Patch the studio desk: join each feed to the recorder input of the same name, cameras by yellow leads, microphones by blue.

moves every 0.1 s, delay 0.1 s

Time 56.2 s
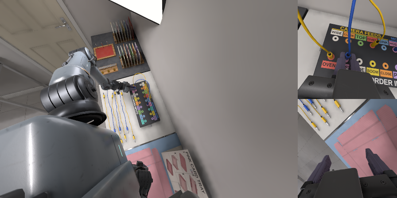C568 R479694211473596505595528485094e457627127 L463725369568569523533499406014e413603347 E564568

L500511500
L500512500
L500511500
L500513499
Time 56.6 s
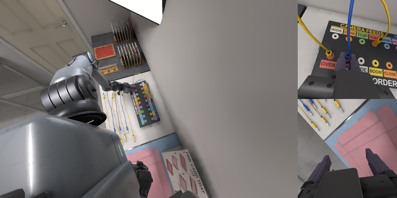C568 R479694211473596505595528485094e457627127 L463729369569568523533498406015e414608344 E564568

L500515499
L500514499
L500512499
L500512499
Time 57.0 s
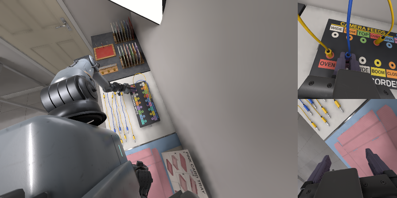C568 R479694211473596505595528485094e458627127 L463732369570567523533499406015e414611343 E564568

hold
hold
L500506499499499502500
L500501500500500501510
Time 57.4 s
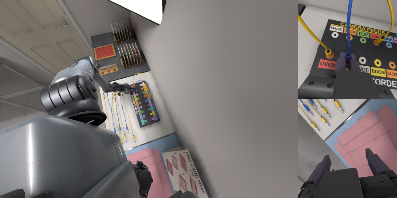C568 R479694211473596505595528485094e458627127 L463732369571567523533499405014e414611342 E564568

L500500500500500500509
L500499500
hold
L499498500
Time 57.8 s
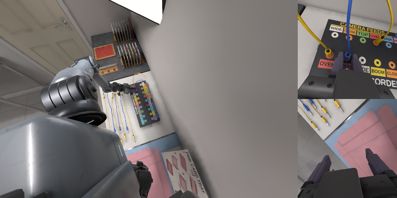C568 R479694211473596505595528485094e457627127 L463731369571566524533499405023e414611342 E564568

L492488497
L483477495500500501500
L476471494501503504500
L475472491501507508500
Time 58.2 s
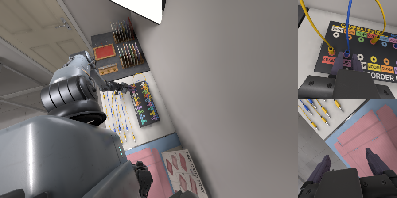C568 R479694211473596505595528485094e457627127 L458725368570568523532499405023e411605345 E564568

L477481490502512515500
L480490491504516521500
L483496491506517523500
L484500490507518523500
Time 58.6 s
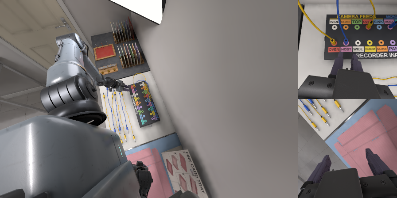C568 R479694211473596505595528485094e457627127 L448717364554583515513510401023e409586351 E564568

L485502490508517523500
L486503491509517524500
L487505491509517524500
L488506491510516523500
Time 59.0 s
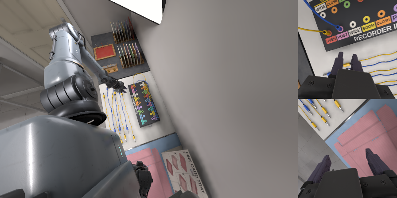C568 R479694211473596505595528485094e457627127 L442718359526595516481521404023e409578353 E564568

L488508490511516523500
L488509490511516523500
L490509491511516523500
L490510492511516523500e515529499
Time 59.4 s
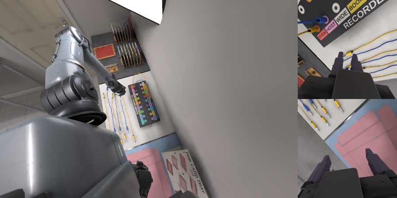C568 R479694211473596505595528485094e457627127 L436721355498596528450523416023e411582354 E564568

L491511493511516522500
L493512495512516522500
L492513494513516522500
L494513495514516520500
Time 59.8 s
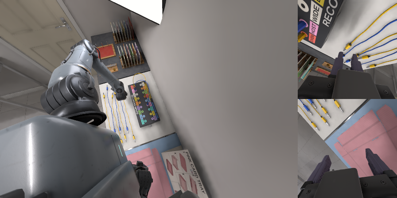C568 R479694211473596505595528485094e458627127 L433726352476585547425514436023e418596352 E564568

L494513497514515518500
L495513499512514516500
L497513500510511512500
L499511502507508507500
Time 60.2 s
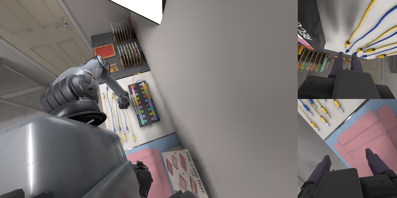C568 R479694211473596505595528485094e457627127 L431732351469567568410502457023e426614345 E564568

L499506502504504504500
hold
hold
hold
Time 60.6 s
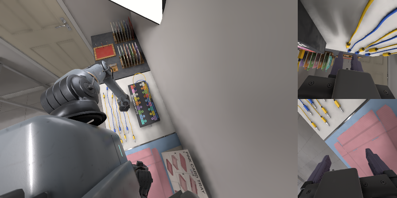C568 R479694211473596505595528485094e457627127 L430734352469561573408500461023e429620342 E564568

L496506508500501499496
L492511517499502499500
L491514522
L492516521500501500500
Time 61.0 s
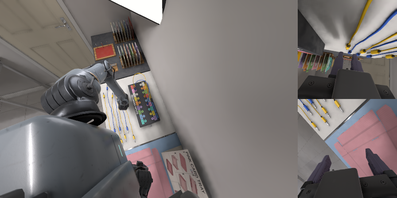C568 R479694211473596505595528485094e457627127 L428737357471562573407500463023e432619343 E564568

L493517516
L495515512
L497512507
L498508504
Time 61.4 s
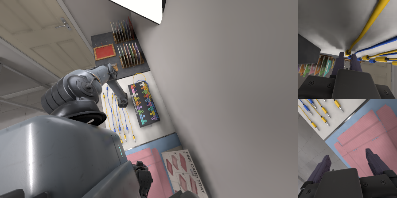C568 R479694211473596505595528485094e457627127 L425744364471561574407500464019e435622341 E564568

L499504501
hold
L500502501500500500481
hold
hold
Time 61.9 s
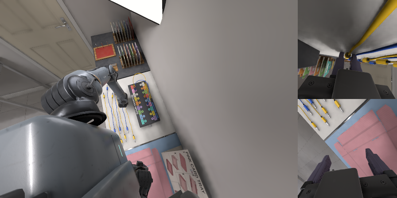C568 R479694211473596505595528485094e457627127 L425745364471561574407500464019e436624339 E564568

hold
hold
hold
L500487499498498500500
L500472497496496500500
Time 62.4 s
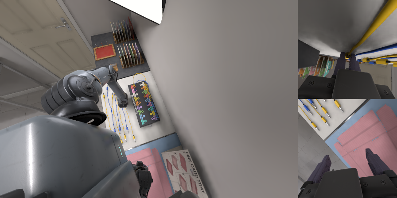C568 R479694210473596505595528485094e457627127 L425743363471562572407499463014e435622341 E564568

L501467496490490500500
L503471492483485500500e481465520
L506475488480481498500
L508478486479479497500
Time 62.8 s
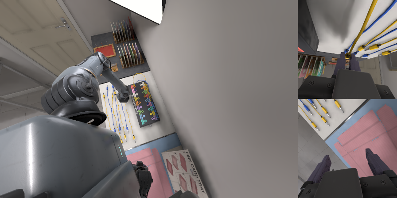C568 R479694211473596505595528485094e457626127 L427730360460576550416491446014e427607350 E564568

L507483483479478495500
L509486482480477493500
L510489482482476491500
L511490481483476488500
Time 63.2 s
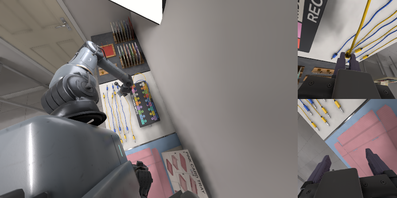C568 R479694211473596505595528485094e457627127 L430725354457589516434481427014e423599353 E564568

L511492481485476486500
L513493481487476485500
L515495480490476483500
L516496481492476481500
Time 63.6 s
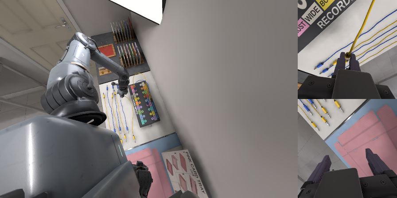C568 R479694211473596505595528485094e457627127 L435721346477596485458477412014e417589354 E564568

L517496482495477481500
L518496482498477480500
L520498483501477479500
L521499484503477479500
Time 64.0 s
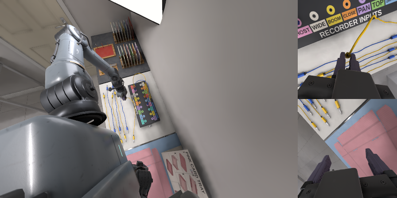C568 R479694211473596505595528485094e457627127 L443720338512597478485480403014e411581354 E564568

L524499486506477480500
L526499488508477480500
L529499491510478480500
L533500494512479482500
